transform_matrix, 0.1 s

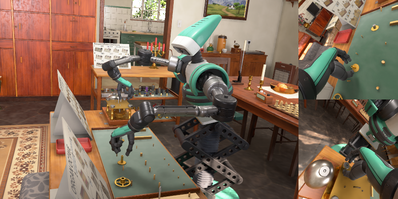R 490 -110 114, -1 1 -100, -99 -16 1, 30, tips 15 24 124, 23 70 126, 6 69 125, -10 40 66, -22 39 59. L 528 504 63, 0 0 -100, -81 58 0, 30, tips 15 -24 124, 24 -69 125, 6 -69 125, -10 -40 66, -22 -39 60. Base. Camera 603 1579 595, -15 -95 -27, -99 13 8
right matrix: 0.158 -0.987 -0.008 0.490 -0.987 -0.158 0.014 -0.110 -0.015 0.005 -1.000 0.114; gripper: 0.030; thumb: 0.015 0.024 0.124; index: 0.023 0.070 0.126; middle: 0.006 0.069 0.125; ring: -0.010 0.040 0.066; little: -0.022 0.039 0.059
left matrix: -0.580 -0.814 -0.002 0.528 -0.814 0.580 -0.001 0.504 0.002 0.001 -1.000 0.063; gripper: 0.030; thumb: 0.015 -0.024 0.124; index: 0.024 -0.069 0.125; middle: 0.006 -0.069 0.125; ring: -0.010 -0.040 0.066; little: -0.022 -0.039 0.060
base: 0.000 0.000 0.000

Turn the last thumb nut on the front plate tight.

right matrix: 0.368 -0.930 -0.005 0.490 -0.930 -0.368 0.000 -0.111 -0.002 0.005 -1.000 0.116; gripper: 0.031; middle: 0.006 0.070 0.125; ring: -0.010 0.040 0.065
left matrix: -0.580 -0.814 -0.001 0.528 -0.814 0.580 -0.002 0.504 0.002 0.000 -1.000 0.063; thumb: 0.015 -0.025 0.124; index: 0.023 -0.069 0.126; middle: 0.006 -0.068 0.125
